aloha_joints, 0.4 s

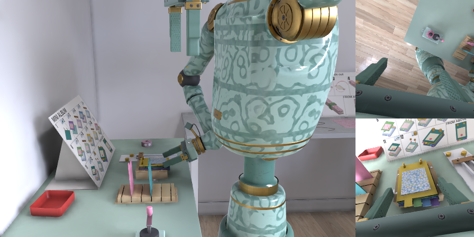R joints 23 46 -115 100 -15 -115 -6, 245 -286 839, 90 -18 -39, -20 -98 0, 92. L joints -3 140 11 122 159 -80 53, 332 318 1292, 0 0 -100, 0 -100 0, 110. Torso joints 470. Base. Camera 495 935 1321, -23 -94 -25, -97 24 -1
[-0.048, 2.445, 0.188, 2.132, 2.770, -1.399, 0.923, 1.00, 0.406, 0.798, -2.001, 1.744, -0.253, -2.007, -0.102, 0.84, 0.470, 0.000, 0.000, 0.000]

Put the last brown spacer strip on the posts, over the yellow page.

[-0.049, 2.445, 0.188, 2.132, 2.770, -1.398, 0.923, 1.00, 0.431, 0.841, -2.008, 1.829, -0.240, -1.997, -0.142, 0.84, 0.470, 0.000, 0.000, 0.000]
